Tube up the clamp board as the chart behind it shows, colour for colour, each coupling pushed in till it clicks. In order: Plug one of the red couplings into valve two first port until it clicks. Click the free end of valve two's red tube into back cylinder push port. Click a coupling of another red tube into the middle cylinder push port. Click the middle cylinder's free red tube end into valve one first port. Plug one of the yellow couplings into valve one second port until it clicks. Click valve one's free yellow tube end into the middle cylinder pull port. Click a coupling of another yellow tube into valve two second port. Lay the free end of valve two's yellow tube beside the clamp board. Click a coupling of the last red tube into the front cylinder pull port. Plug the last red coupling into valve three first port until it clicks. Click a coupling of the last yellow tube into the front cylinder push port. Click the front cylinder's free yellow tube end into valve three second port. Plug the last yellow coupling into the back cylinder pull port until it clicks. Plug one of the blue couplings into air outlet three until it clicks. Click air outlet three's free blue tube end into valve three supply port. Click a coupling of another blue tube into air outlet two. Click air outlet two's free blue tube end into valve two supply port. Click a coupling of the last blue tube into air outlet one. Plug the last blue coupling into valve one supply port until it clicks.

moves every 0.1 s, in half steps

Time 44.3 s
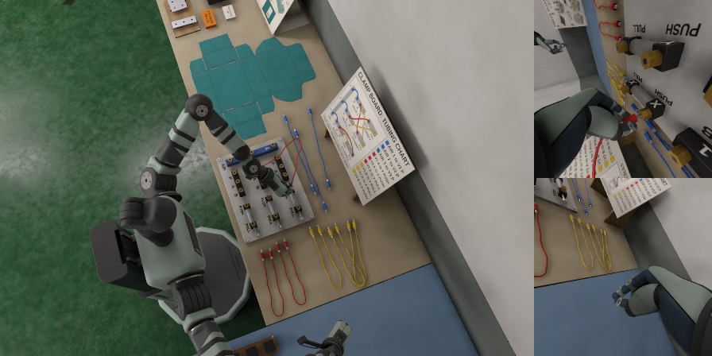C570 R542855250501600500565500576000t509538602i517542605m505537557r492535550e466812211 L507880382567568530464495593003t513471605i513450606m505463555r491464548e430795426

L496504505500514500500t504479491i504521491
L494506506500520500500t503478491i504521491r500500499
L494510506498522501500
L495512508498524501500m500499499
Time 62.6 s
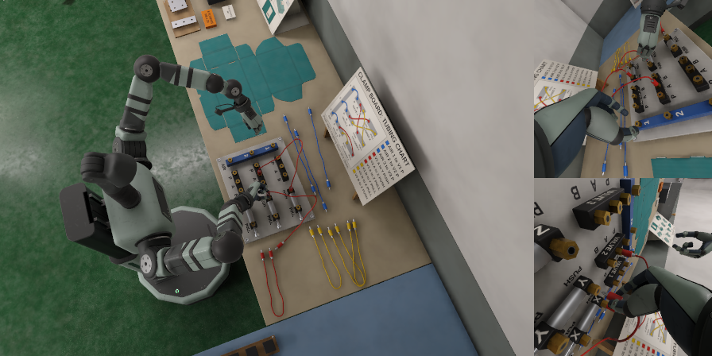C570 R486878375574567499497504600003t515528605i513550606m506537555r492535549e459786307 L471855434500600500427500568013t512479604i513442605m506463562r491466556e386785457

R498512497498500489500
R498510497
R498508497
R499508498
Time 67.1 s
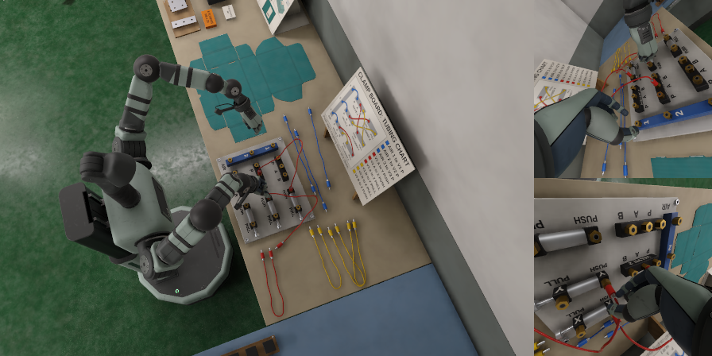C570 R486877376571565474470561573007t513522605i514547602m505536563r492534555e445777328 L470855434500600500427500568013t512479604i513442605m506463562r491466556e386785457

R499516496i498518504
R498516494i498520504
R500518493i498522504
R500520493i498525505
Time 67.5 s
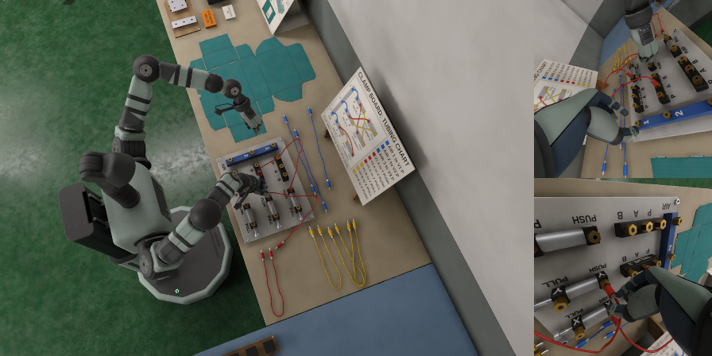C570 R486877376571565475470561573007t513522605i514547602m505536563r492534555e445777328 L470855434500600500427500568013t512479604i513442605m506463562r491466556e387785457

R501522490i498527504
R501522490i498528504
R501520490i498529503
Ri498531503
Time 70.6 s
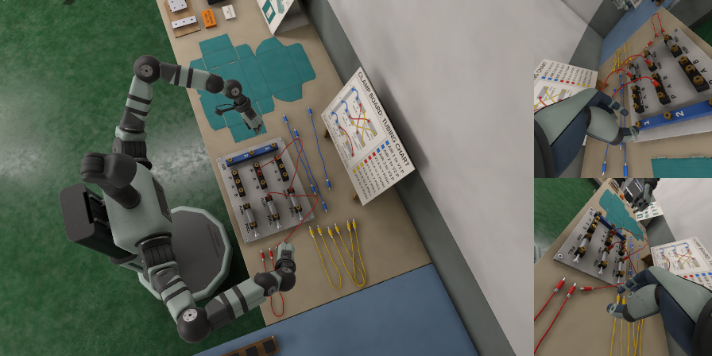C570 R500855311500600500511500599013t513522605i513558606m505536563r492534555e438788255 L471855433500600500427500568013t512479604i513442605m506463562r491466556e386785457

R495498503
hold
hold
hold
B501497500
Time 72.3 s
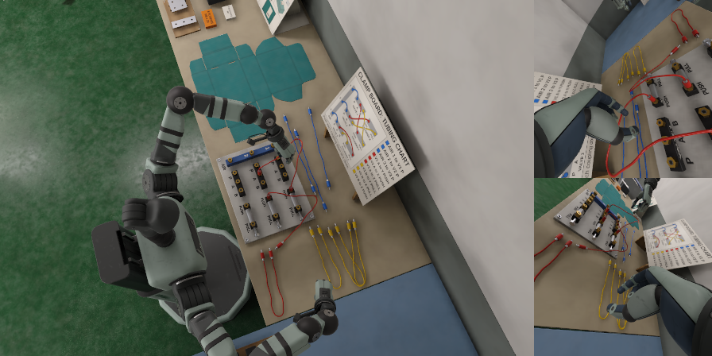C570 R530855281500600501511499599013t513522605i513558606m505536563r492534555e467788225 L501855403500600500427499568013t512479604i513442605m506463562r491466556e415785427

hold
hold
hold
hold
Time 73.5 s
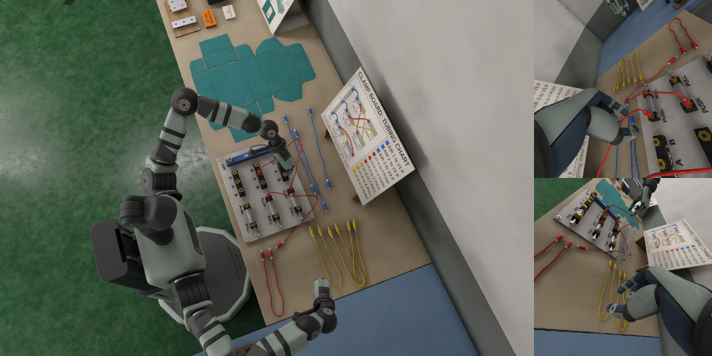C570 R529855282500600500511500599013t513522605i513558606m505536563r492534555e468788226 L501857390494600497428498569013t512479604i513442605m506463562r491466556e422784424

L508520385480506525500
L511524381471508533500
L510530384464508536500
L510544391460504538500
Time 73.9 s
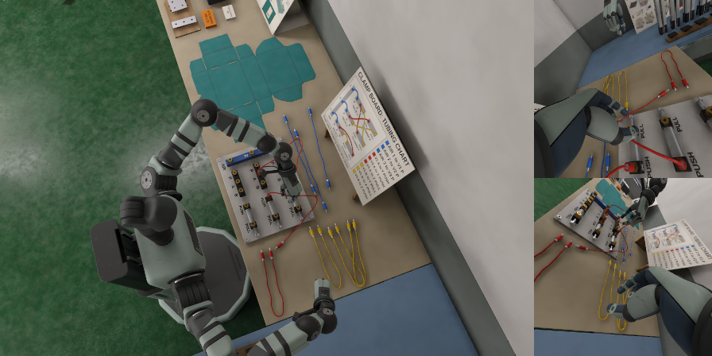C570 R529855282500600500511500599013t513522605i513558606m505536563r492534555e468788226 L503863363471593478433496574013t512479604i513442605m506463562r491466556e438792417

L507560397460502538500
L504576414466500532500
L503586428472498523500
L501582447481498515500
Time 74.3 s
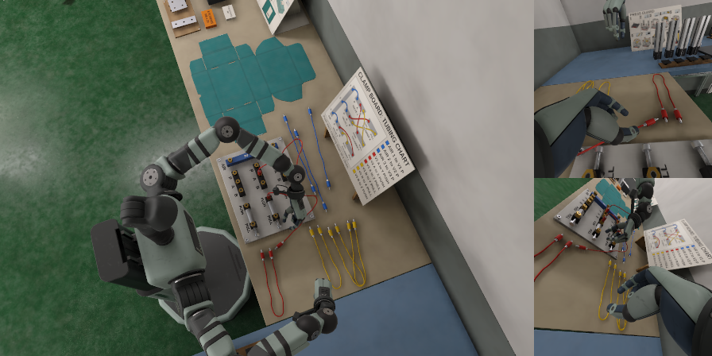C570 R529855282500600500511500599013t513522605i513558606m505536563r492534555e468788226 L504876345451577459434498575013t512479604i513442605m506463562r491466556e452814412

L498572461489498509500
L498554475495498503500
L498540489
L499522498
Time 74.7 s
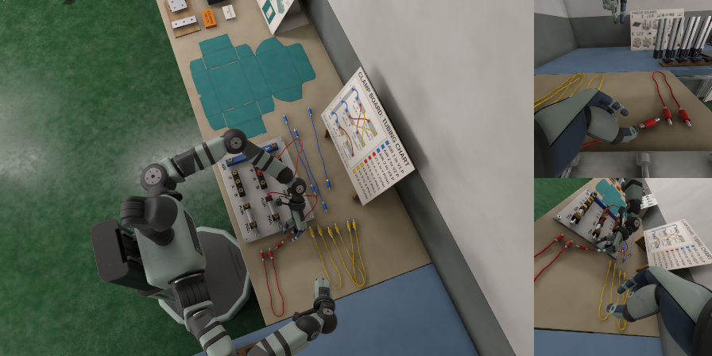C570 R529855282500600500511500599013t513522605i513558606m505536563r492534555e468788225 L504891337447570452433500574013t512479604i513442605m506463562r491466556e456825408

L498506501500500500500
hold
hold
L481498489499502498500
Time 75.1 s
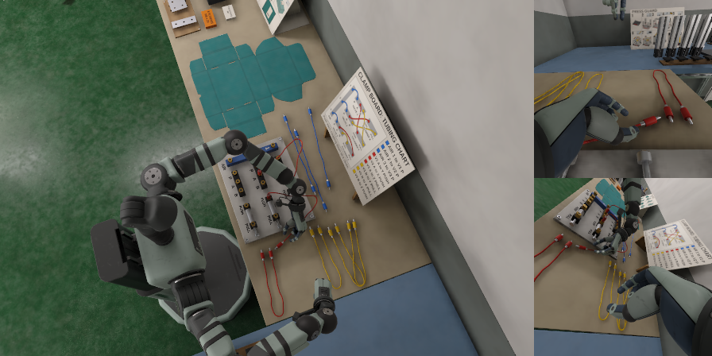C570 R529855282500600500511500599013t513522605i513558606m505536563r492534555e468788226 L505892336447570452433500574013t512479604i513442605m506463562r491466556e456826407

L468500476e495498508
L463510472502502499500e497506507
L465520472502504499500e502512496
L477526484
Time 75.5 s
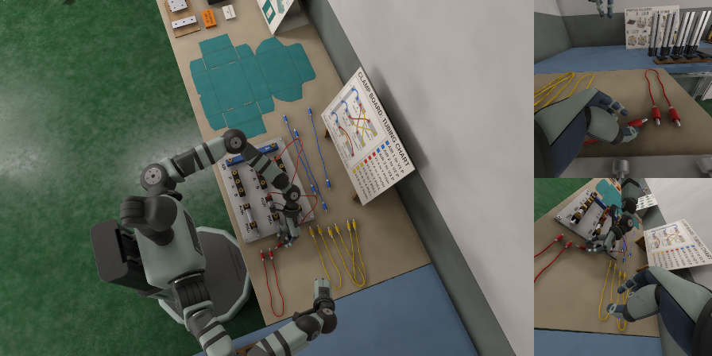C570 R529855282500600500511500599013t513522605i513558606m505536563r492534555e468788226 L498894331446571454435500576013t512479604i513442605m506463562r491466556e456826408

L490524495
L496516501
hold
Lt500499500i500502500
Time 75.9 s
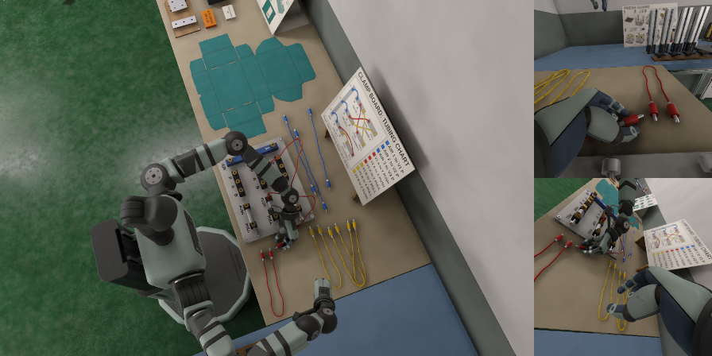C570 R529855282500600500511500599013t513522605i513558606m505536563r492534555e468788226 L497897330446571454435500576013t513479604i513443605m506463562r491466556e456828408

Lt500491498i501510498m500500499r500500498
Lt501483495i502517495m500500497
Lt501481494i503518494r500500497
Lt500490497i501509497m500500497
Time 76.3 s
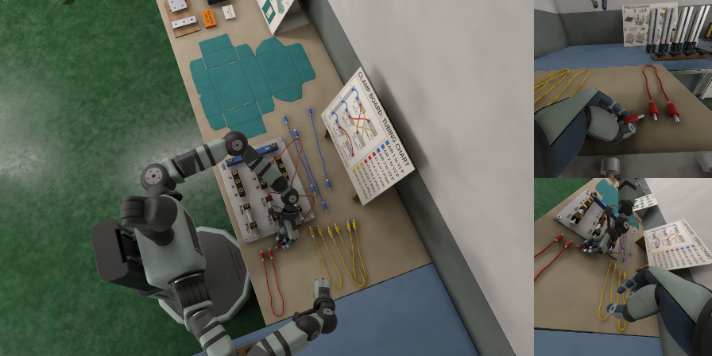C570 R529855282500600500511500599013t513522605i513558606m505536563r492534555e468788226 L497898330446571454435500576003t514472603i513450604m506463560r491466554e456828408

L498500501t499498500i500501500m500500497r500500498
L498502501t499499500r500500498
Lm500500497r500500498
Lt499497499i500503499r500500498
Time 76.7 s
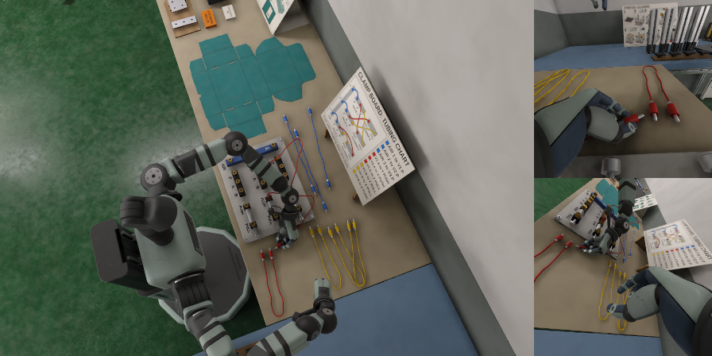C570 R529855282500600500511500599013t513522605i513558606m505536563r492534555e468788226 L497898330446571454435500576004t514472603i513450604m506463556r492466551e456829407

Lt500495499i501504499m500500498r500500498
Lt500494498i501506498m500500498r500499498
Lt500493498i501507498m500500498r500499498
Lt499492498i501508498r500499498
Lm500499499
Lt499491497i501509497r500499499
Lt499490497
hold
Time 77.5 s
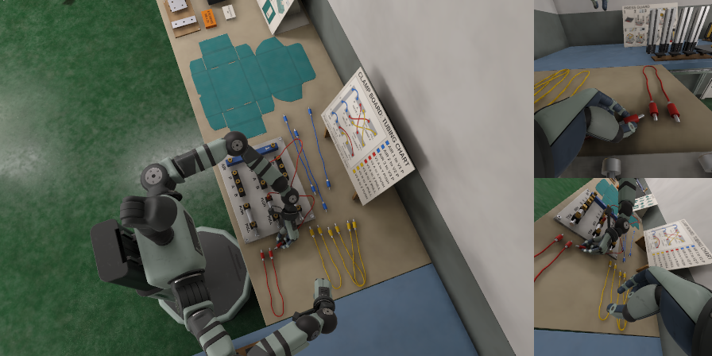C570 R529855282500600500511500599013t513522605i513558606m505536563r492534555e468788226 L497898330446571454435500576004t514472603i513450604m506462553r491464547e456829407

L497492502
L497472502
L498444508499500496500t500492498i501508498
L499420524502504489500t501496499i501504499
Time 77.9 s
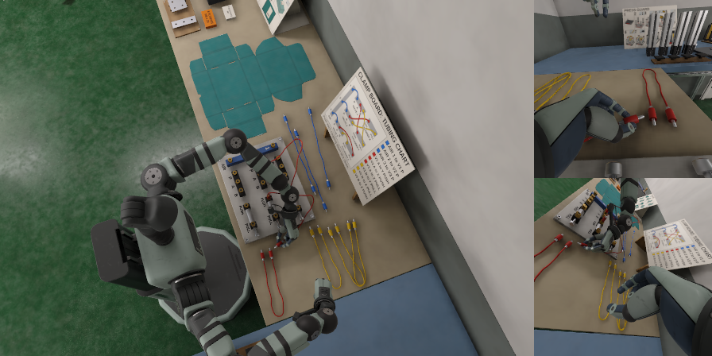C570 R529855282500600500511500599013t513522605i513558606m505536563r492534555e468788226 L497892331447571454435501576004t513472603i513450604m506462553r491464547e455824409

L500402543507508481500t501497500i500503500m500501501
L496392560509512470500i500504499r500501501
L497396572511518459500t501495499i501505498
L495410577515522450500t501493498i501507498
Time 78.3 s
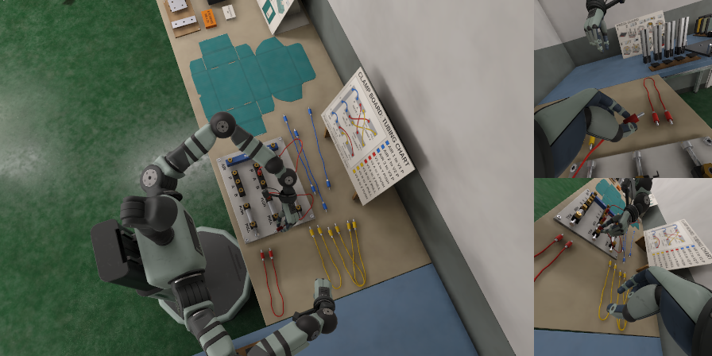C570 R529855282500600500511500599013t513522605i513558606m505536563r492534555e468788226 L497871343461584464443509582004t513472604i513450605m506463554r491465548e446805416

L494432578516524444500t501492497i501507497m500499499r500499500
L494456578517526441500t501490497i501508497r500499499
L495476577518524443500t501490497i502510497e445464526
L494490578518524443500t501494498i501506498
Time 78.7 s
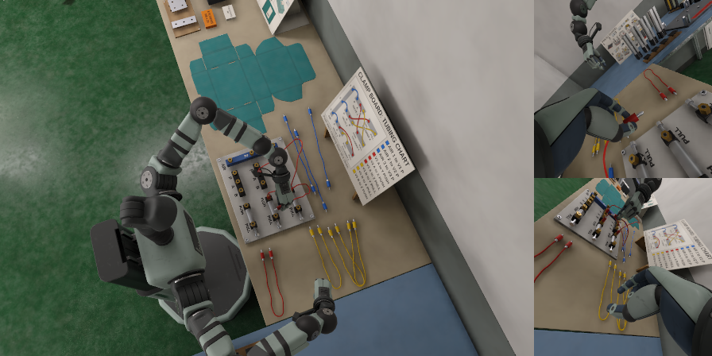C570 R529855282500600500511500599013t513522605i513558606m505536563r492534555e468788226 L498861360496598479465518592003t514472604i513450604m506462553r491464547e433792422

L493496581518526440500t501496499i501505499
L493498581519524442500t500498499i500503499
L493500588519524442500t500497499m500501501r500501501
L492504598518526443500t500496499i500504499m500501502
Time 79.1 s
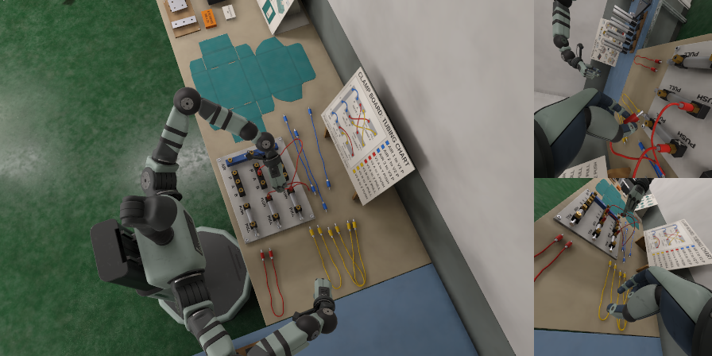C570 R529855282500600500511500599013t513522605i513558606m505536563r492534555e468788226 L498860379536593490490514598004t514473604i513450605m506462553r491464547e419788428

L493510607517524446500t500495499r500501502
L496518615514520452500
L498534604510516465500
L498552573508510476500e493546526
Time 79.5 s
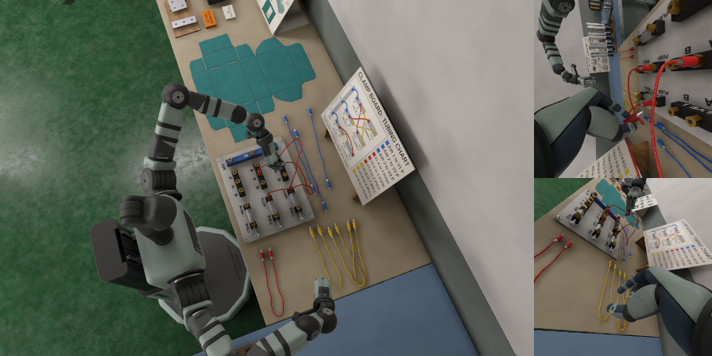C570 R529855282500600500511500599013t513522605i513558606m505536563r492534555e468788226 L498863400563577491508505600004t514472604i513450605m506463555r492465549e410794436

L498560542506506484500
L498552518
L498536504
L497514499
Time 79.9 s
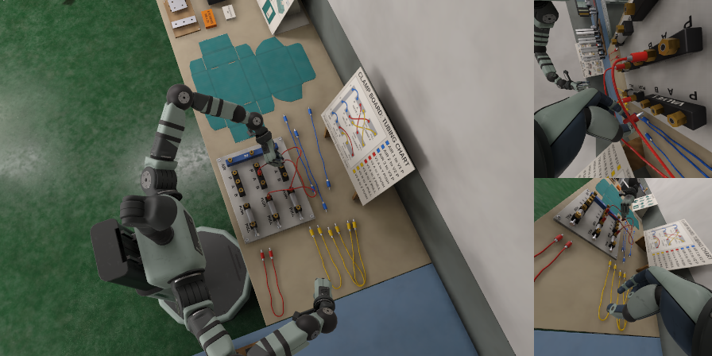C570 R529855282500600500511500599013t513522605i513558606m505536563r492534555e468788226 L499875408570571491512501599003t513472604i513450605m506463555r492465549e411801439

L497502499
hold
hold
hold
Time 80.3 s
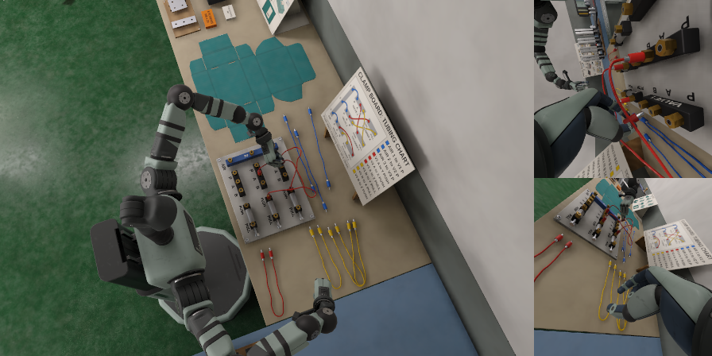C570 R529855282500600500511500599013t513522605i513558606m505536563r492534555e468788226 L498875408570571491512501599003t513472604i513450605m506463555r492465549e411801439

hold
L499498498
hold
L499498498
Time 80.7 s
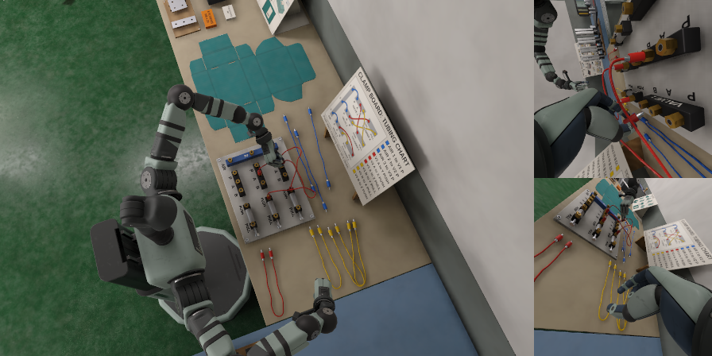C570 R529855282500600500511500599013t513522605i513558606m505536563r492534555e468788226 L499875408569571491512501599003t513472604i513450605m506463555r492465549e411801439

hold
hold
hold
hold
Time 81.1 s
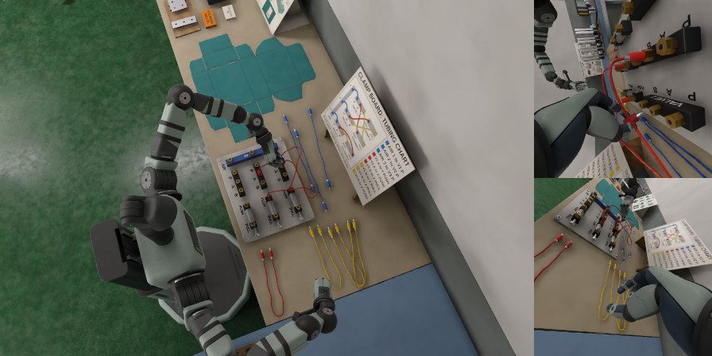C570 R529855282500600500511500599013t513522605i513558606m505536563r492534555e468788226 L499875408569571491512501599003t513472604i513450605m506463555r492465549e412801439

L497478499
L497454499
L489434505499500503500
L474428515498500508500
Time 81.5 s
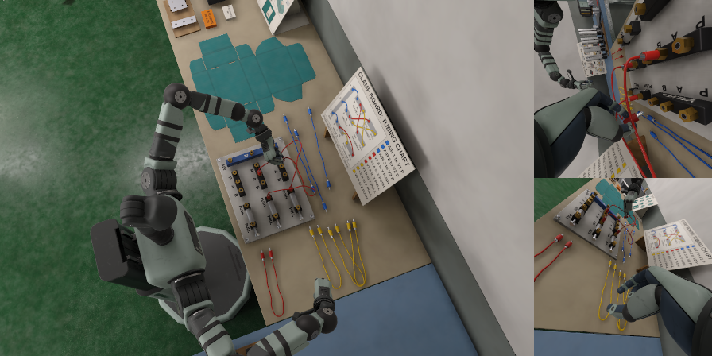C570 R529855282500600500511500599013t513522605i513558606m505536563r492534555e468788226 L498869408569572491512501599003t513472604i513450605m506463555r492465549e408797438

L441448534498500516500
L410474552498502525500
L398490559497502535500t500495499i501505499
L398496559499502546500t500494498i501507498
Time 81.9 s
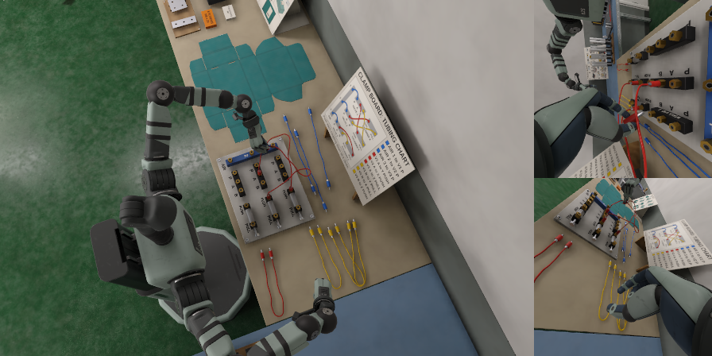C570 R529855282500600500511500599013t513522605i513558606m505536563r492534555e468788226 L484860417558581489512505599003t513472604i513450605m506463555r492465549e396792437

L404500558501502557500t500492498i501508498m500500499r500499499
L411506553504502562500t500491497i501510497
L414522551508502564500t501490497i502511496m500499498r500499498
L419540548510502563500t501492498i501508497
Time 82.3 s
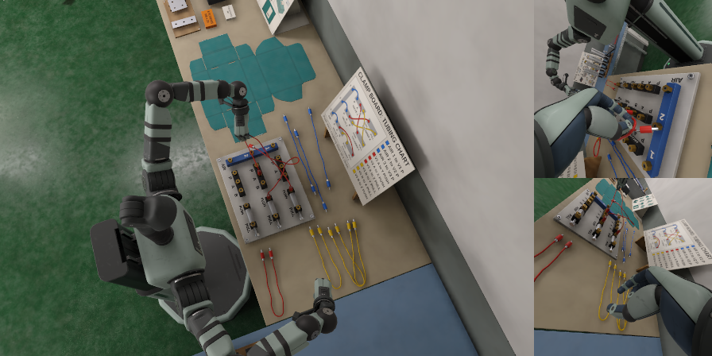C570 R529855282500600500511500599013t513522605i513558606m505536563r492534555e468788226 L460863430515599491510508599000t511463601i514455604m506463554r491464548e400784431

L427564545512500559500i501507497
L431582548513498553500t506512506i500497502m499501509r500502508
L429594549512498544500t509514509i499492503
L428596551510498534500t512515511
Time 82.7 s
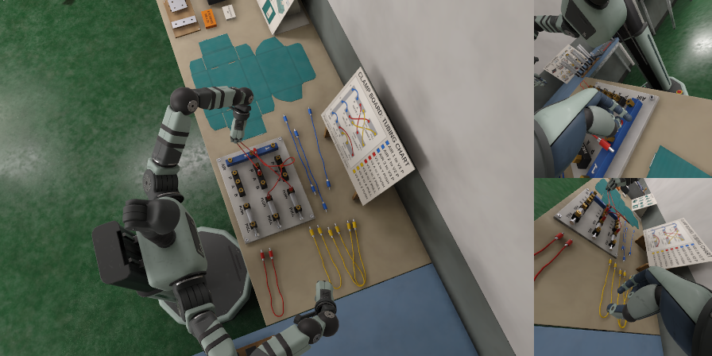C570 R530856280500600501511499599013t513522605i513558606m505536563r492534555e467788225 L449878435477597499510504599000t496449593i514454605m505461554r492466553e419788428

L431588552510496522500t516514511
L494494509498500497500t521514514 B500500500
Lt523516516
L484494515499496496500t522512513
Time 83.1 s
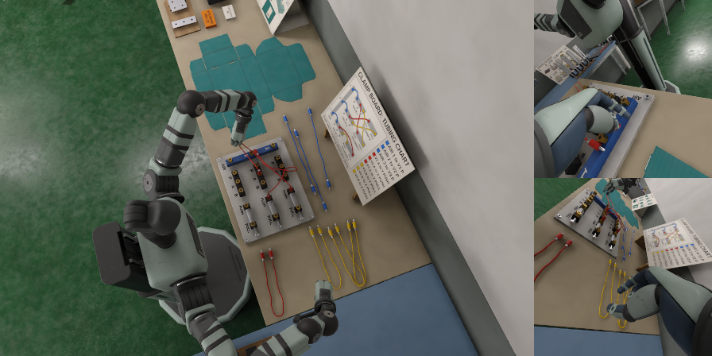C570 R529855281500600501511499599013t513522605i513558606m505536563r492534555e467788225 L448880434475597499514505599000t491450595i514450606m505460558r491465554e422789427

Lt522509509i501506499
Lt522504508i501511497m500504503r500501499
Lt522499506i502515495m500502502r500500498
Lt522499506i502512496m500501500
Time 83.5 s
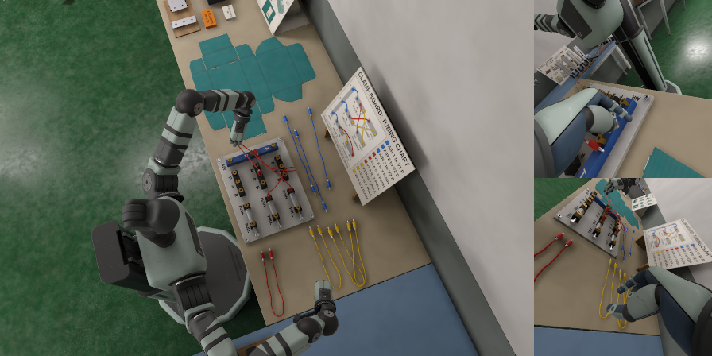C570 R530856281500600501511499599013t513522605i513558606m505536563r492534555e467788225 L448880434475597498513505599000t491449594i515460603m505459558r491465554e422789427

Lt522498505m500501500r500500498
Lr500500498
Lr500500498
Lt522499506m500503500r500500498
Lm500502500r500500498
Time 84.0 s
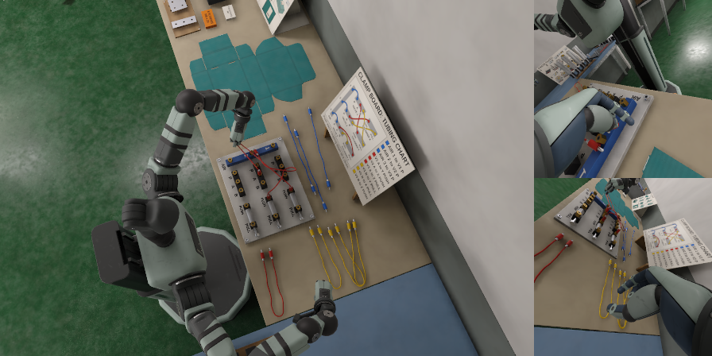C570 R530855281500600501511499599013t513522605i513558606m505536563r492534555e467788225 L448880434475597498513505599000t491448594i516467601m505456558r491464551e422789427

Lr500500498
Lr500499498
Lr500499498
Lr500499498
hold
Lr500500499
Lr500501499
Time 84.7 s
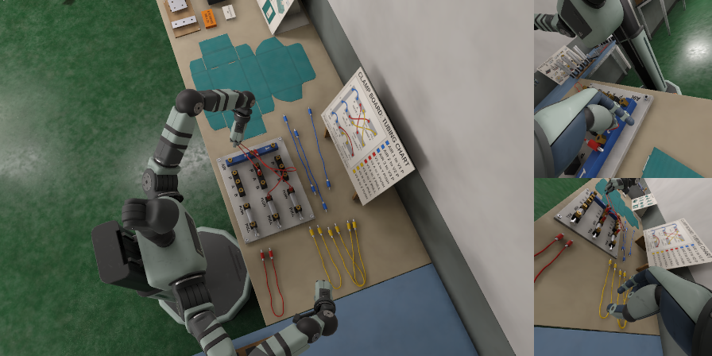C570 R529855281500600501511499599013t513522605i513558606m505536563r492534555e467788225 L448880434475597498513505599000t490448594i516467601m505455558r491463548e422789427

hold
hold
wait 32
L497506502t521498505m500503500
L510502486t520504507i499495502r500500501
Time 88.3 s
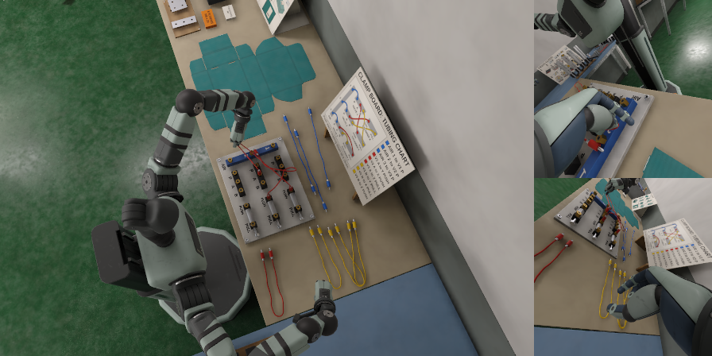C570 R529855281500600501511499599013t513522605i513558606m505536563r492534555e467788225 L449880434475597499512505599000t491449595i516467601m505455558r491464547e422789427

L520500472t517517509i498484504m500504501r500501504
L528496463t515525507i497478504m500507504r501503506
L531494460t510528505i497481503m500505505r501502506
L528494465t511526502m500504502r500501505
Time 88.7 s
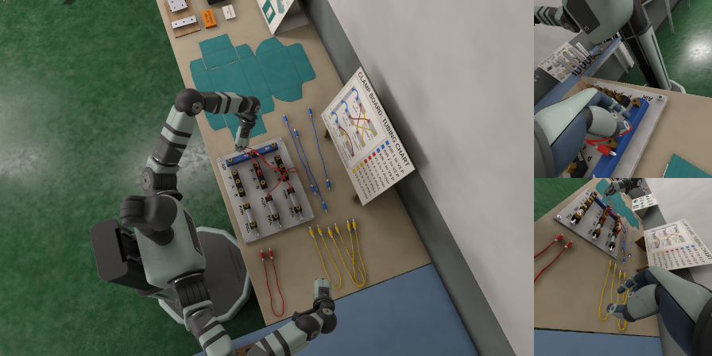C570 R529855282500600500511500599013t513522605i513558606m505536563r492534555e467788225 L453879428474597499511504599000t506463602i514451605m505460561r491466552e423788426

L516498477t510520500m500502501r500500503
L507500488t509514500
Lt506508500
hold
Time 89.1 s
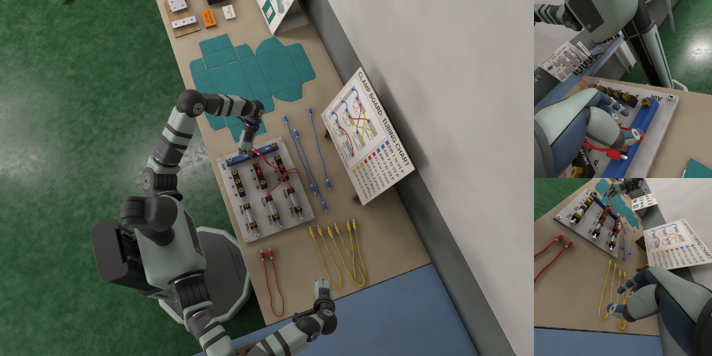C570 R529855281500600500511500599013t513522605i513558606m505536563r492534555e467788225 L457879424474597499511504599020t516486603i513443606m505463563r492466555e424788425

Lt502501501
Lt500499501
L497498499t499498501
L497490499t499497501
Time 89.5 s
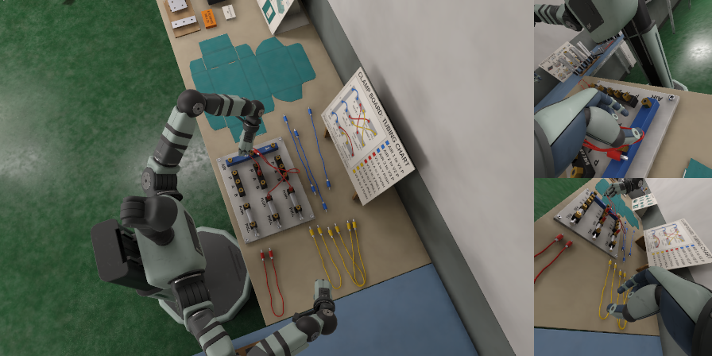C570 R529855281500600500511500599013t513522605i513558606m505536563r492534555e467788225 L457879423474597499511504599018t516484604i513443606m505463563r492466555e424788425

L498480497t499497501
L498464494t499497501
L499448491t498497501
L498438489t498497500
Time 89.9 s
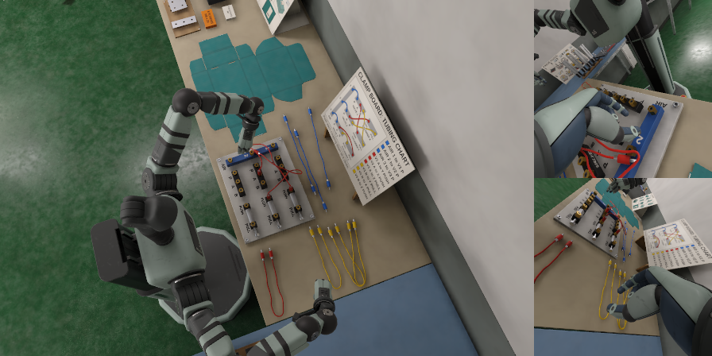C570 R529855281500600500511500599013t513522605i513558606m505536563r492534555e467788225 L457870422474597499511504599015t514480605i513443606m505463563r492466555e421784424

L498436489
L499448491t499499499
L498468494
L498486497
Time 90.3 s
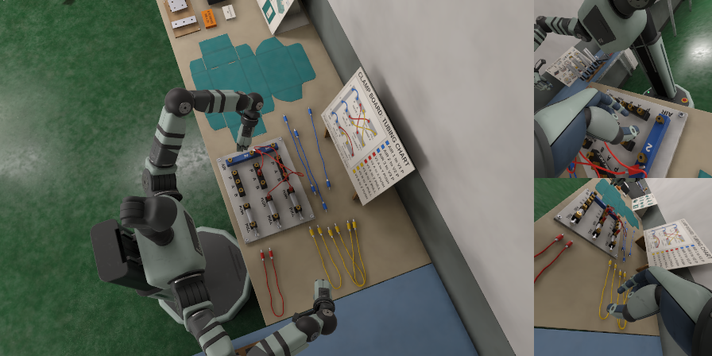C570 R529855281500600500511500599013t513522605i513558606m505536563r492534555e467788225 L457860420474597499511504599013t513478605i513443606m505463563r492466555e417779421

hold
L498498501
hold
L500500500t500498500i500503500
L519502500499504498500t500497500
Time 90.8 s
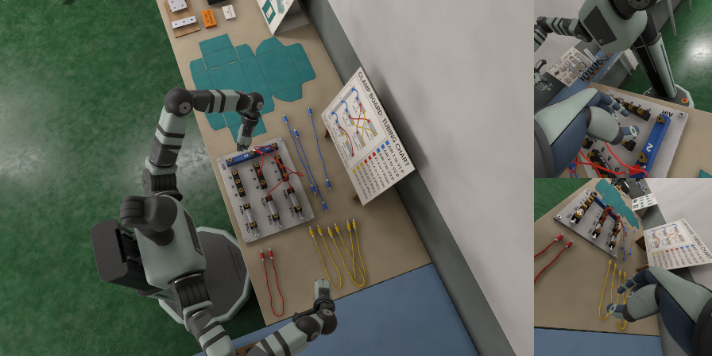C570 R529855281500600500511500599013t513522605i513558606m505536563r492534555e467788225 L458860420474597499511504599012t513478604i513444606m505463563r492466555e417779421

L540506500498512494500t500495499i500506499m500500499r500500499
L559510499497526488500t500499500i500502500r500499500
L573512498496540479500i500502500r500499500
L575516499495550474500t500496499i501505498
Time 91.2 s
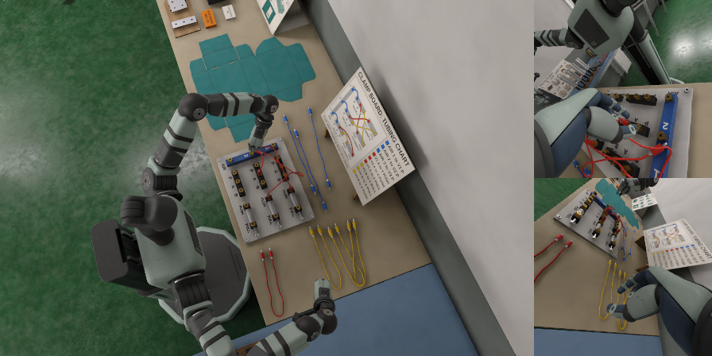C570 R529855281500600500511500599013t513522605i513558606m505536563r492534555e467788225 L472863420485599501534504594008t513476604i513448606m505463562r492466555e428784419

L572524501494552473500t500500501i500500499r500501500
L558542501495542477500t500499500i500499500r500501500
L540554500497526485500
L520550501498512494500
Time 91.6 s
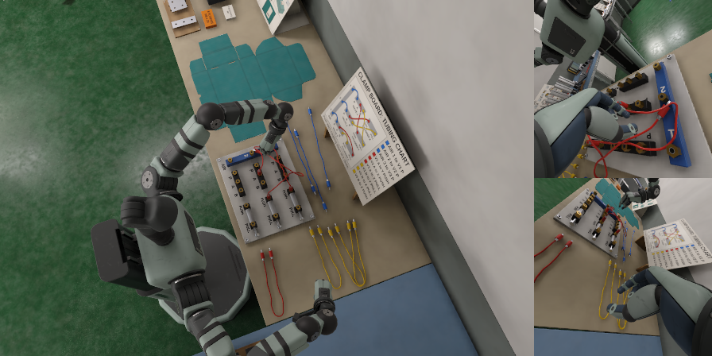C570 R529855281500600500511500599013t513522605i513558606m505536563r492534555e467788225 L485872420499600500559500581006t513474604i513448605m505463562r492466555e440792415

L506540501
L498522501501500497500
hold
hold
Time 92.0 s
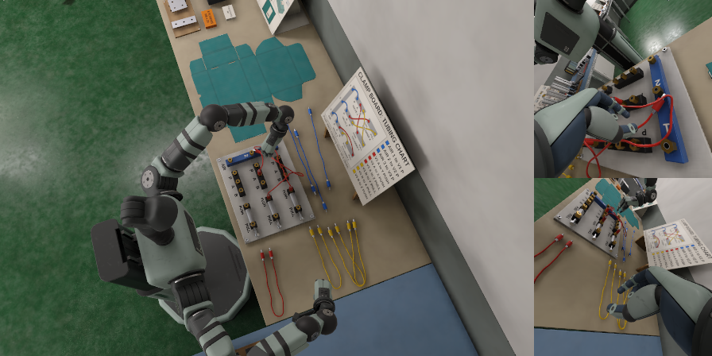C570 R529855281500600500511500599013t513522605i513558606m505536563r492534555e467788225 L485877420500600500559500580006t513474604i513448605m505463562r492466555e442796416

hold
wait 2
L496500501
hold
hold
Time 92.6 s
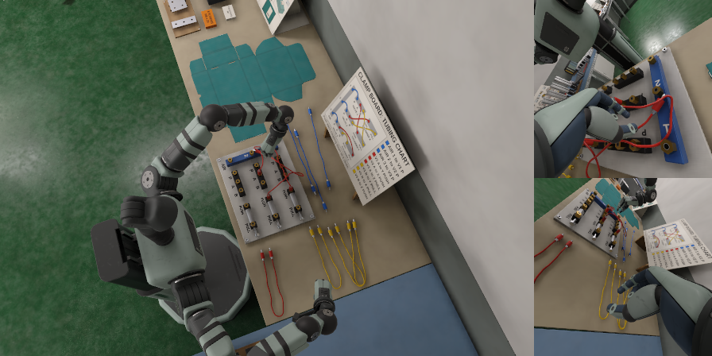C570 R529855281500600500511500599013t513522605i513558606m505536563r492534555e467788225 L485877420500600500559500581006t513474604i513448605m505463562r492466555e442795416

hold
L498520501
L498542501498500501500
L498546501
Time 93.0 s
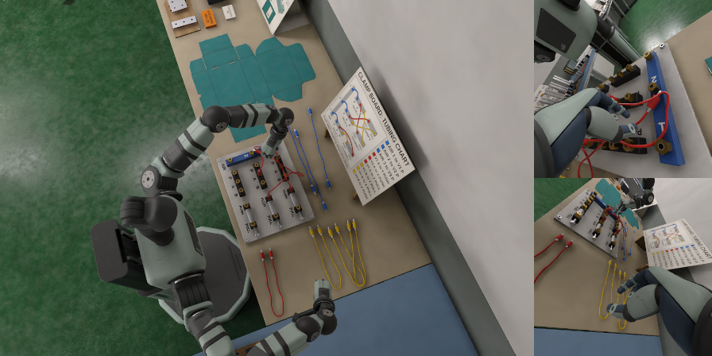C570 R529855281500600500511500599013t513522605i513558606m505536563r492534555e467788225 L485882420499600499559501581006t513474604i513448605m505463562r492466555e443798416

L497536499
L496518501
hold
L497498499
